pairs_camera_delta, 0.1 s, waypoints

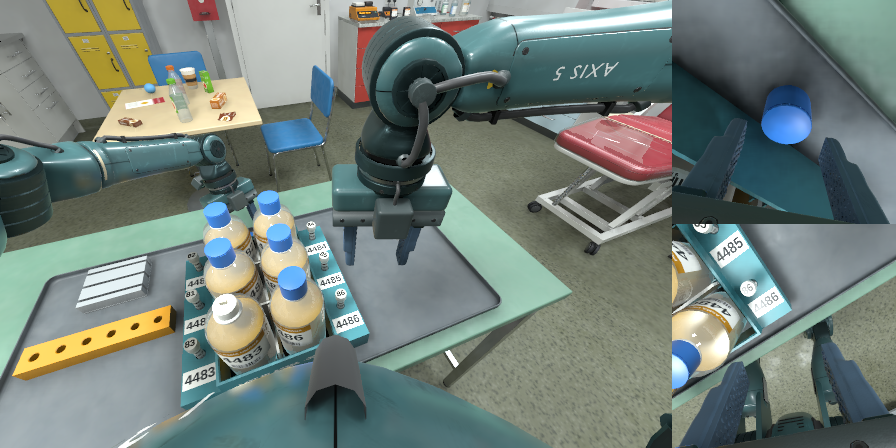R 52 39 337, 0 71 71, 100 0 1, 56. L -221 17 649, 21 80 56, 63 -55 55, 56. Base. Head 0 45. Camera 530, 0 -71 -71

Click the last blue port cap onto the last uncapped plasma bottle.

R: position x=+0 y=+0 z=-1 rotation rx=+0.5 ry=-0.3 rz=-0.3 | L: position x=+1 y=+15 z=+15 rotation rx=+0.1 ry=+0.0 rz=+0.0 | base forward=+0 left=+0 turn_left=+0.0
